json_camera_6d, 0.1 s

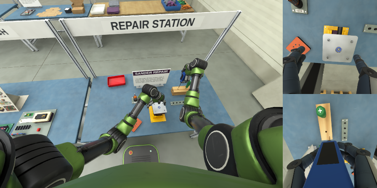R 372 -132 894, -2 54 84, 10 84 -54, 35, tips 0 -27 144, 12 25 145, -12 25 146. L 122 90 819, 0 53 85, 100 -9 5, 126, tips 0 72 146, 12 -71 147, -12 -71 147. Base. Head -4 58. Camera 944, 0 -53 -85
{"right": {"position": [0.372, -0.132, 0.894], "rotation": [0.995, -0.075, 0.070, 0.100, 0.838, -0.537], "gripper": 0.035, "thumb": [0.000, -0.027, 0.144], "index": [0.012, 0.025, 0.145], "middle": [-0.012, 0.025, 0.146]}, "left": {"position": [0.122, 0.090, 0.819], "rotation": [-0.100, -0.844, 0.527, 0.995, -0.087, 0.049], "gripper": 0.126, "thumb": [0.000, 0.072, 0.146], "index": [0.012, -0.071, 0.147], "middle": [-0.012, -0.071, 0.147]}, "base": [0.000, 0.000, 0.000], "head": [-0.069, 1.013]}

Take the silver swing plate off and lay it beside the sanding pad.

{"right": {"position": [0.388, -0.134, 0.923], "rotation": [0.995, -0.080, 0.067, 0.103, 0.842, -0.530], "gripper": 0.020, "thumb": [0.000, 0.014, 0.121], "index": [0.012, -0.008, 0.131], "middle": [-0.012, -0.008, 0.131]}, "left": {"position": [0.149, 0.094, 0.831], "rotation": [-0.100, -0.846, 0.524, 0.995, -0.093, 0.040], "gripper": 0.125, "thumb": [0.000, 0.072, 0.146], "index": [0.012, -0.071, 0.147], "middle": [-0.012, -0.071, 0.147]}, "base": [0.000, 0.000, 0.000], "head": [-0.070, 1.013]}
